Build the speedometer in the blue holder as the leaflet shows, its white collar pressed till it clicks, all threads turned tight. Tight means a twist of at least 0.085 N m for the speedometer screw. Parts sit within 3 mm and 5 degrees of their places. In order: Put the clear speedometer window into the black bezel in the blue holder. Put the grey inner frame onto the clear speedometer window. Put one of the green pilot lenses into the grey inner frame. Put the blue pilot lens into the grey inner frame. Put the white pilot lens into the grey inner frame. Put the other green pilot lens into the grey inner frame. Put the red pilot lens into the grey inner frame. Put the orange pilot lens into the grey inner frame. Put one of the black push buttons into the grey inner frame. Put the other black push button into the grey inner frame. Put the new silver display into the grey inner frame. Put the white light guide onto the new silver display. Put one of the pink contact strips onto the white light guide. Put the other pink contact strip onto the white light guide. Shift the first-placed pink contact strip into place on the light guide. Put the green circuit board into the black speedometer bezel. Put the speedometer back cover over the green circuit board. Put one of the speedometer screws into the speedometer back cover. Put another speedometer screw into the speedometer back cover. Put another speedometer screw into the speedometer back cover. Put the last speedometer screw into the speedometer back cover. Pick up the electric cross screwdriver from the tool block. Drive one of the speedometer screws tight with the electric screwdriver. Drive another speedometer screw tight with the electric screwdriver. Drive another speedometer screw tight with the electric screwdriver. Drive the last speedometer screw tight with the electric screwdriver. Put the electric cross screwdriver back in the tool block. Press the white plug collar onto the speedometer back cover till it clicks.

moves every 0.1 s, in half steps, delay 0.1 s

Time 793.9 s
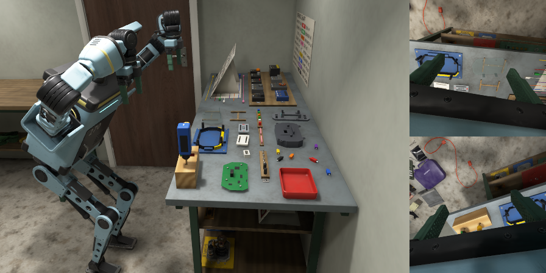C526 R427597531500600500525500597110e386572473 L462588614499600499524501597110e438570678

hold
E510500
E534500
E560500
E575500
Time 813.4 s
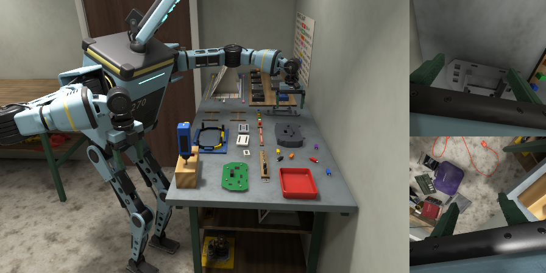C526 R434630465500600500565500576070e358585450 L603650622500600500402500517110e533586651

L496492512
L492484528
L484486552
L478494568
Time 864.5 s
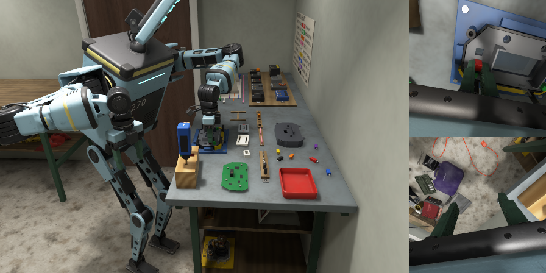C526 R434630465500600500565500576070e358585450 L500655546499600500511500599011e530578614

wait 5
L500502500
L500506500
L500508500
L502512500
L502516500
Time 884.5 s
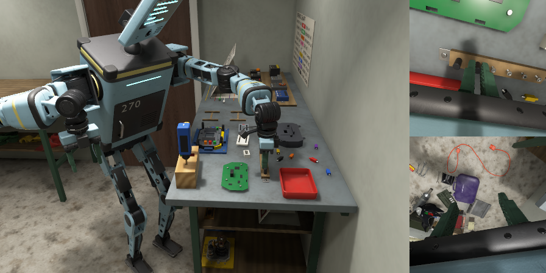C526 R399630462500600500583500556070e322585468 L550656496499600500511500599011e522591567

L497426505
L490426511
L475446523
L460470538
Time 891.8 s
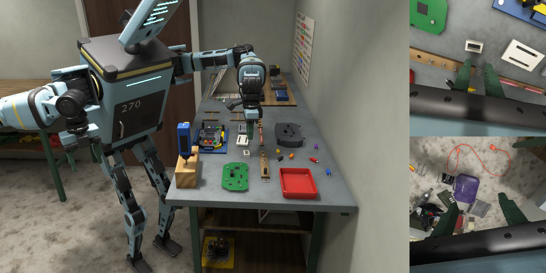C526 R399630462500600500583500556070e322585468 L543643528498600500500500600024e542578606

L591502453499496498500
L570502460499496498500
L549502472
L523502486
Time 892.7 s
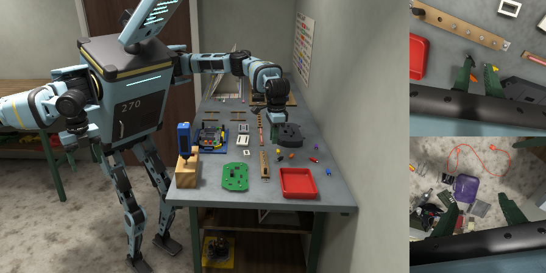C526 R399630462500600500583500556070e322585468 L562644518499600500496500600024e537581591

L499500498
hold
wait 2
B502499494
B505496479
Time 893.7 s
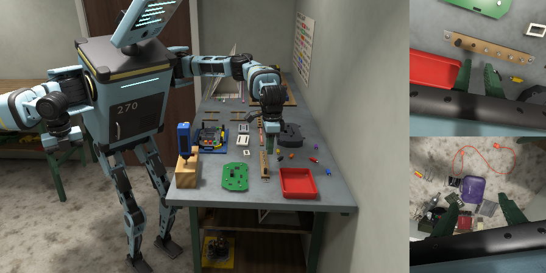C526 R384630458500600500589500546070e311585472 L552644495499600500508500600024e537581573

L502500504
hold
hold
L500500500
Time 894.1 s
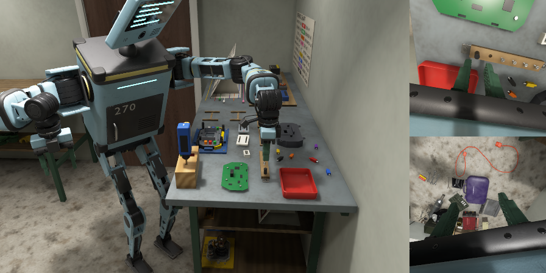C526 R380630458500600500590500543070e305585475 L549644488499600500512500599024e535581563

hold
hold
hold
L500516500
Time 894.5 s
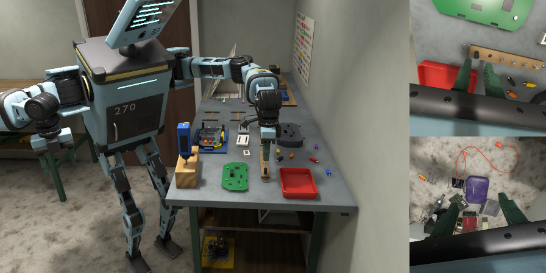C526 R379630458500600500590500543070e305585475 L549644488499600500512500599024e536581564

L500534500
L499550498
L499554498
L500548500
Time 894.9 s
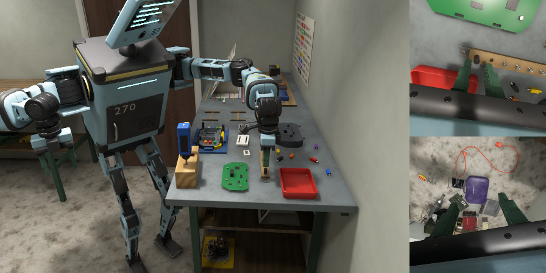C526 R379630458500600500590500543070e305585475 L549653488499600500512500599024e535586563

L500532500
L500516500
L500506500
hold
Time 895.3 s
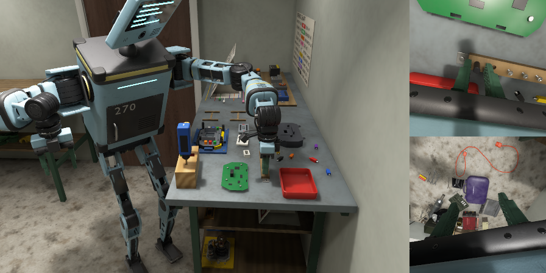C526 R379630458500600500590500543070e305585475 L549658488499600500512500599024e535588562

L500500500500500500477
hold
hold
hold
hold
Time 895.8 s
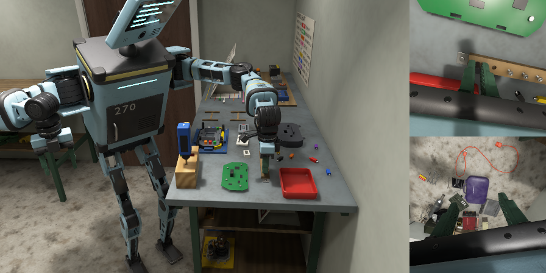C526 R379630458500600500590500543070e305585475 L549658488499600500512500599011e535588562

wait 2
L501500502
L502500504
hold
L502500504500500500500
hold
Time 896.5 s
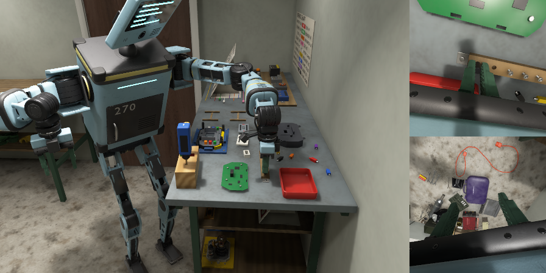C526 R379630458500600500590500543070e305585475 L549658488499600499512501599011e535588563

hold
L502476504
L500450504
L497430503
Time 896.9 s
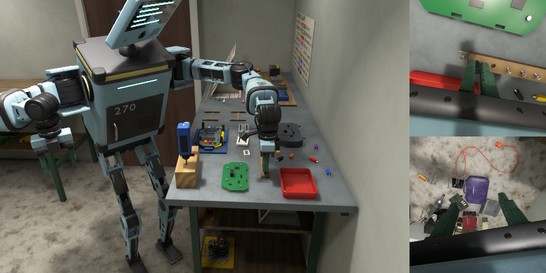C526 R380630458500600500590500543070e305585475 L549654488499600499512501599011e536588563

L492428506500504500500
L471442524500510500500
L448462545502514499500
L430480559503518501500e526476559
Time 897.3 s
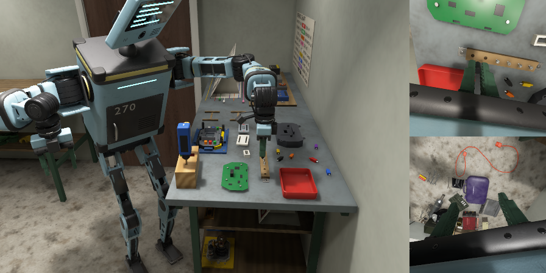C526 R379630458500600500590500543070e305585475 L545641492499600499516501599011e538580567

L423490564501520502500e523478558
L420498566501520502500
L420500566501520502500
L420502566501522502500
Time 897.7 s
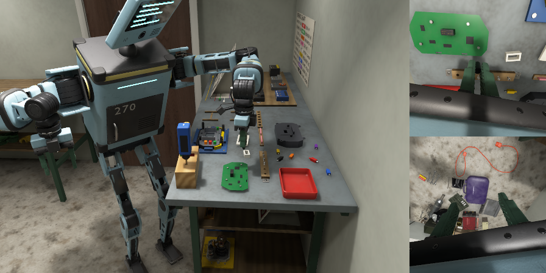C526 R379630458500600500590500543070e305585475 L528639506499600500531500595011e543576580

L422500565501522502500
L420500566503520501500
L420502566503520501500e505494522
L421502563501520502500e504492518
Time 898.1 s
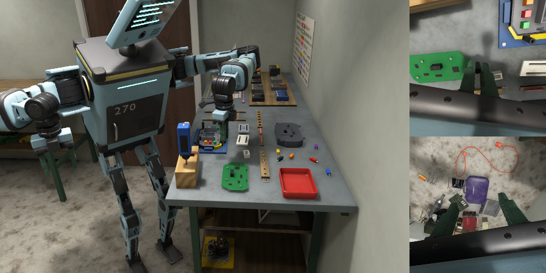C526 R379630458500600500590500543070e305585475 L511639520499600501545500589011e545575588

Re500496500 L426502561501518502500e500492511
L442498547500514500500
L462502532501510502500
L479504516503506501500
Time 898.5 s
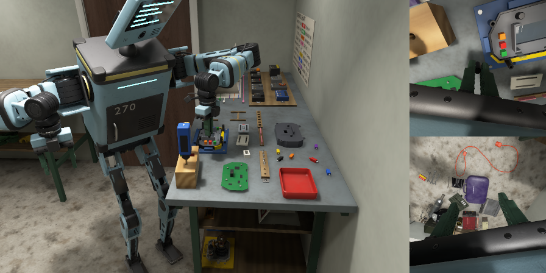C526 R379630458500600500590500543070e305584475 L497639532499600500556500583011e546573591

hold
hold
hold
B500500501
B499499508
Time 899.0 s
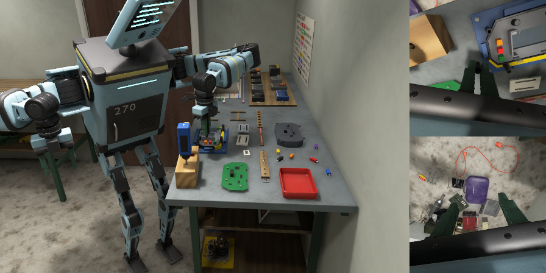C526 R379630458500600500590500543070e305585475 L496639533499600501557500582011e546574590

B497497521
B495494536
B493492550
B491490561
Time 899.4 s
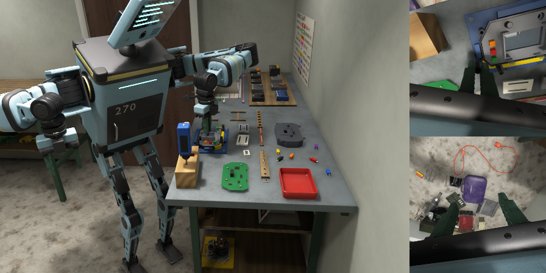C526 R385630457500600500588500548070e310585470 L497639538499600501552500585011e543574599

B490489568
B490488571
B491488572
B491488569
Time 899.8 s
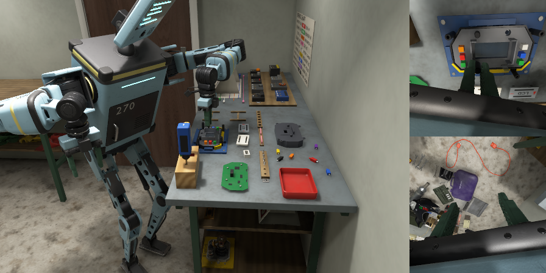C526 R405630456500600500576500564070e328585453 L498639558499600501534500594011e532574626

B492490562
B493492552
B495494539
B496496525
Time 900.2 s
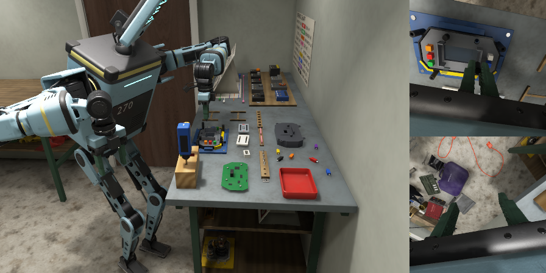C526 R424630458500600500562500579070e351585440 L495639577498600500514500599011e513574652

B498498510
hold
hold
hold
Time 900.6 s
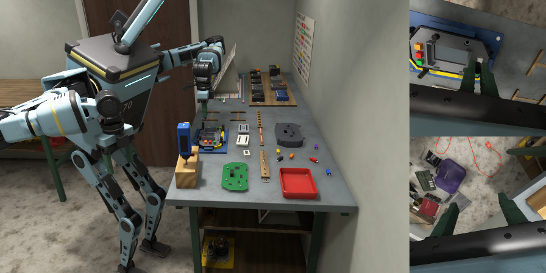C526 R427630459500600500559500580070e353585439 L494639580498600501511500599011e511574654

hold
hold
L485510483
L474524468
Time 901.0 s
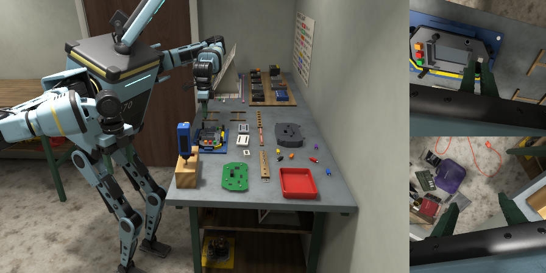C526 R427630459500600500559500580070e353585439 L494639579498600501511500599011e511574654

L474538468
L482546477
L491548489498500500500
L496544498
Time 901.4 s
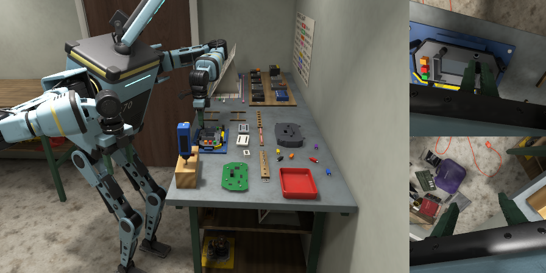C526 R427630459500600500559500580070e353585439 L489648573498600501511499599011e514577645

L500526500
hold
L500500500
hold
hold
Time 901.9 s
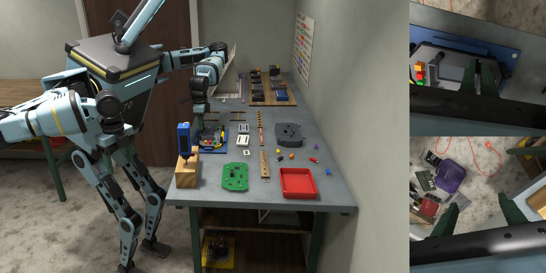C526 R427630459500600500559500580070e353585439 L489652573499600500511500599011e514581645

hold
L500502502
L500506502
L500510500
L500512500e500498496
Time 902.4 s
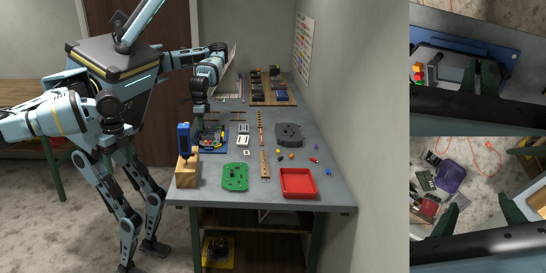C526 R427630459500600500559500580070e353585439 L489653574498600500511500599011e514581645

L500512500
L500510500
L500510500
L500512500
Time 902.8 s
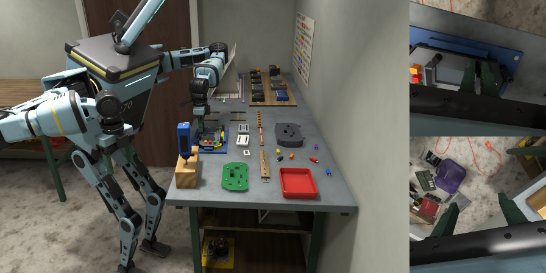C526 R427630459500600500559500580070e353585439 L489656574499600500511500599011e514581644

L500512500
hold
L500504502
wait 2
L500500500
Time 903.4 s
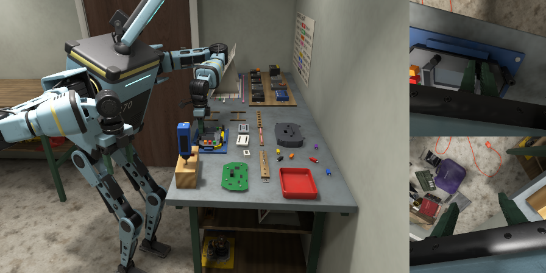C526 R427630459500600500559500580070e353585439 L489657574498600500511500599011e514582644

hold
hold
hold
L500500500500500500510
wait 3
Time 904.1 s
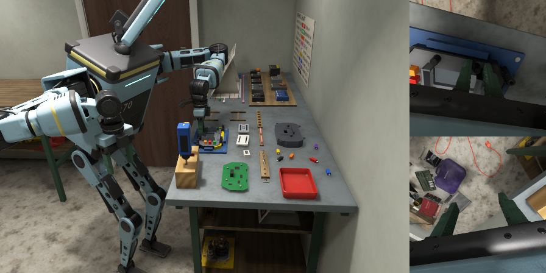C526 R427630459500600500559500580070e353585439 L489657574498600500511500599021e514582644

L500492500
L500470500
L506452502500494500500
L521448508500476500500
L541456513500456500540
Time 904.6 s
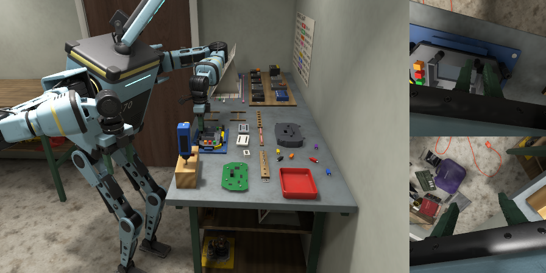C526 R427630459500600500559500580070e353585439 L490651574499600500510500600021e514579645

L565470517500440500540e489482535
L581484522500432500540
L586494525500428500530
L586500525500428500500
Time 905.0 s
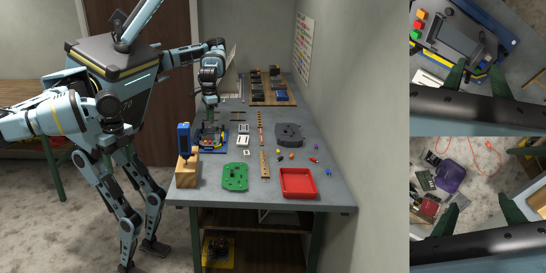C526 R427630459500600500559500580070e353584439 L503644577499600499469500595051e512576653

L587498523500428498500
L586500525500428498500
L586502525500428498500e497500510
L584508524500430498500e500498500
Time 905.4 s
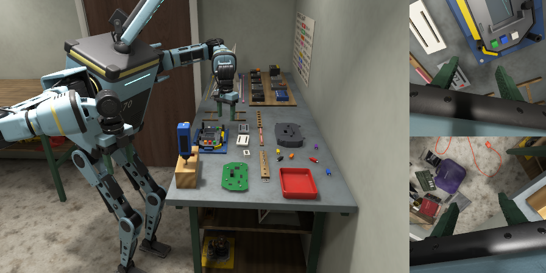C526 R427630459500600500559500580070e353584439 L521644582499600499424500565066e511578658

L581514522500432498500
L567522517500442498500
L539534511500460500500
L518530505500478500500
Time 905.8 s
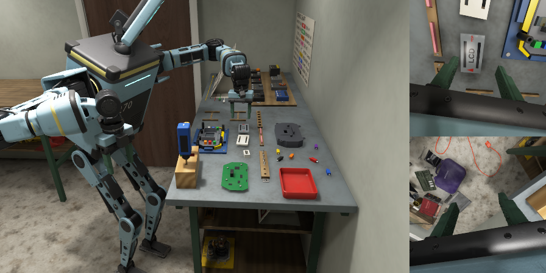C526 R427630459500600500559500580070e353584439 L538647587500600500402500521066e511579658

L506516500
hold
hold
hold
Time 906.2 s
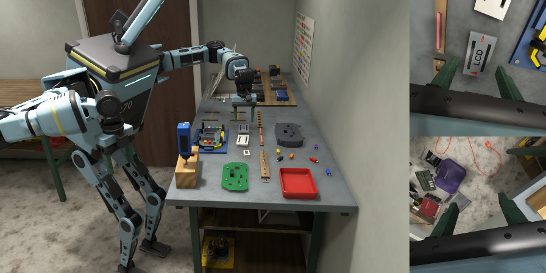C526 R427630459500600500559500580070e353584439 L541651588500600500401500511066e511581657

hold
hold
hold
L500500498
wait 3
L496522502
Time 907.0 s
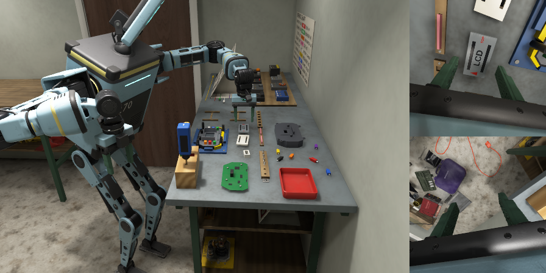C526 R427630459500600500559500580070e353584439 L541651588500600500401500511066e511581657

L494542502
L496550502498500500500
L500544500
L500528500
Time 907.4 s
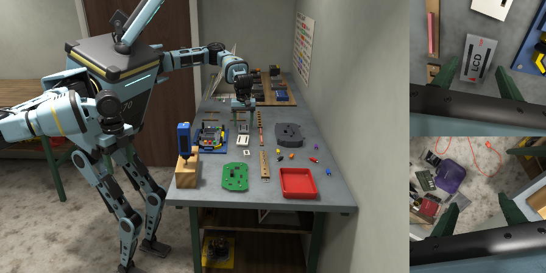C526 R427630459500600500559500580070e353584439 L540658588500600499401500511066e511584657

hold
L500500500
L500500502500502500460
L500500502500502500460
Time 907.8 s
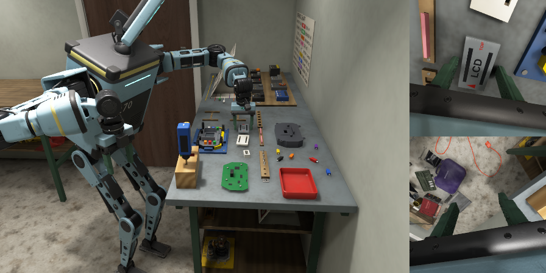C526 R427630459500600500559500580070e353584439 L540662588500600499401500511064e512585657

L500500500500500500460
L500500500500498500490
L500500500500500500490
L500500500500500500490
hold
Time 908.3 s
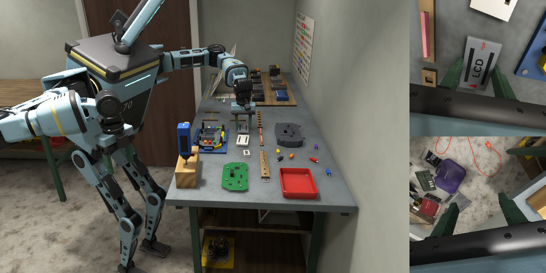C526 R427630459500600500559500580070e353584439 L540662588500600499401500511049e512585657

hold
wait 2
L500472500
L500444500e498470504
L496428498
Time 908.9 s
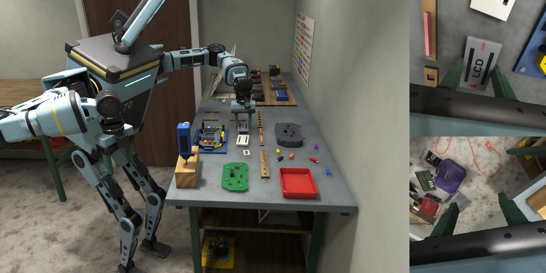C526 R427630459500600500559500580070e353585439 L540658588500600499401500511049e511585657

L484430493
L458444475
L431466459502500502500
L412484447
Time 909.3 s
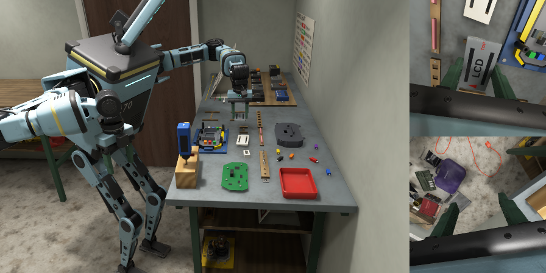C526 R427630459500600500559500580070e353585439 L534645584500600499401500511049e511578658

L406494443e509484461
L406500443e510486453
L406504445500500502500e510492447
L410514447e510500443
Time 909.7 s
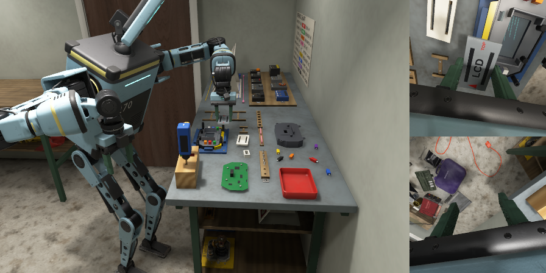C526 R427630459500600500559500580070e353584439 L514643572500600500401500511049e513575650

L419522452500500502500e509502440
L448532470
L479536486
L494526498
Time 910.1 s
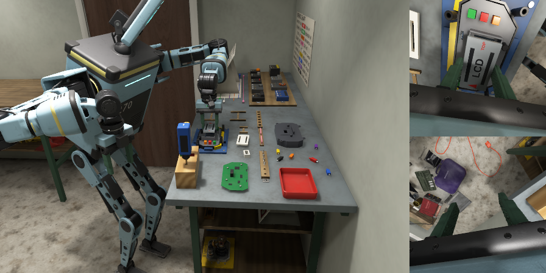C526 R427630459500600500559500580070e353584439 L499649564499600500401499512049e514575638

L500508500
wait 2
L500500500
hold
L498502500
L498506500
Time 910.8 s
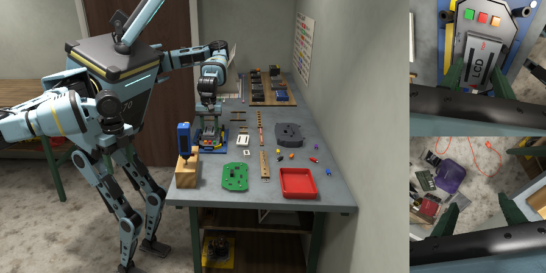C526 R427630459500600500559500580070e353585439 L499651564498600500401498511049e515577637

L498510500
L500510500
L500510500
L500510500
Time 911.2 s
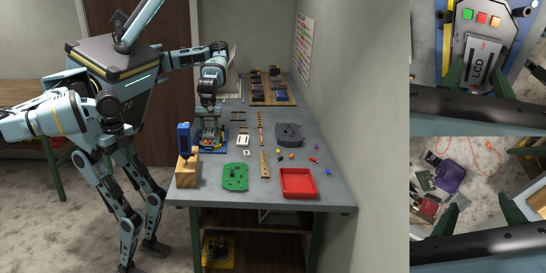C526 R427630459500600500559500580070e353585439 L499653564498600500401498511049e515579637

L500510500
L500510500
L500510500
L500510500
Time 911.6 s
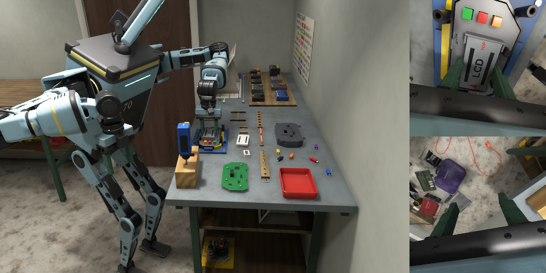C526 R427630459500600500559500580070e353585439 L499655564498600500401498511049e515580637

L500510500
L500512500
L500510500
L500506500
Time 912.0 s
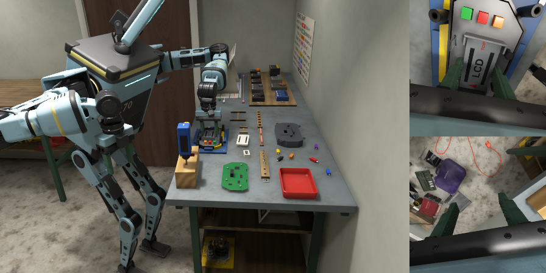C526 R427630459500600500559500580070e353584439 L499658564498600500401498511049e515581636

hold
hold
L500500500500500500500
hold
hold
